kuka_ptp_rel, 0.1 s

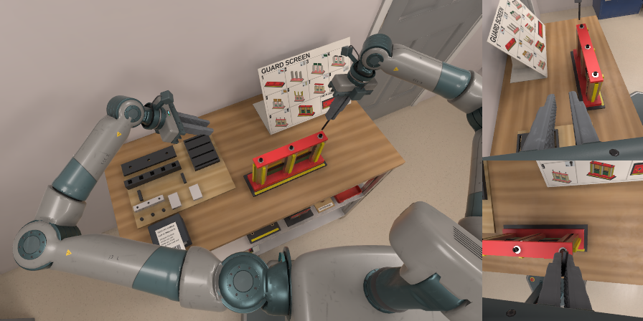R joints 94 26 -81 95 -79 90 -125, 607 -47 296, -5 21 -98, 24 -94 -22, 5. L joints 93 84 -80 114 -58 65 -39, 524 360 352, 29 -64 -71, -91 -41 0, 22. Torso joints 789. Base. Camera 24 229 1084, 46 3 -89, 1 -100 -3

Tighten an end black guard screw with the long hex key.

R: PTP_REL {A1 -0.35, A2 0.23, A3 -0.10, A4 0.61, A5 -0.31, A6 -0.29, A7 0.29}
R: GRIP(0.1)
